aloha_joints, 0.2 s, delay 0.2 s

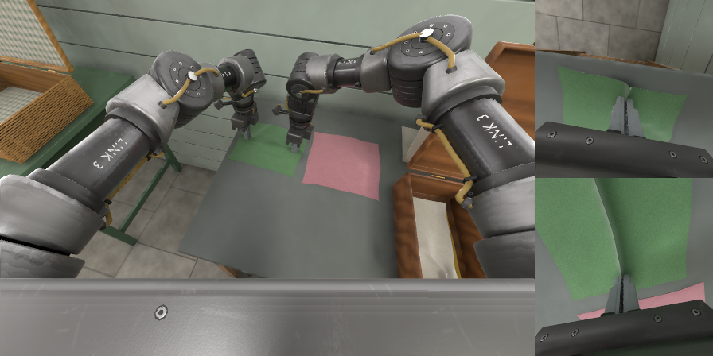R joints 96 3 -124 68 -60 17 89, 606 -99 25, 0 0 -100, 93 -36 0, 2. L joints 91 -12 -140 33 -58 41 -144, 672 77 25, -1 -1 -100, 93 -36 0, 2. Torso joints 702. Base. Head 0 57. Camera 121 0 584, 54 0 -84, 0 -100 0
[1.583, -0.214, -2.435, 0.577, -1.006, 0.708, -2.512, 0.02, 1.673, 0.055, -2.158, 1.194, -1.052, 0.301, 1.558, 0.02, 0.702, 0.000, 0.000, 0.000, 0.001, 0.999]

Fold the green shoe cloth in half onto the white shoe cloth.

[1.656, -0.193, -2.397, 0.646, -1.047, 0.709, -2.513, 0.01, 1.731, 0.070, -2.128, 1.231, -1.098, 0.329, 1.565, 0.00, 0.702, 0.000, 0.000, 0.001, 0.001, 0.998]
